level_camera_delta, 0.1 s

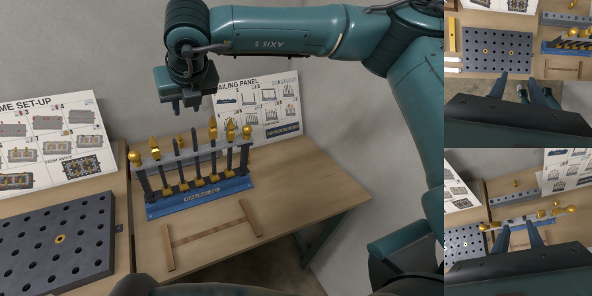R -83 249 415, -17 87 47, 94 0 35, 34. L -377 235 155, -7 94 34, 98 0 19, 43. Base. Head -21 42. Camera 631, 0 67 74, 100 0 0

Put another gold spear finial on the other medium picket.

R499500500500500500500 L499500500500500500500 B500489500
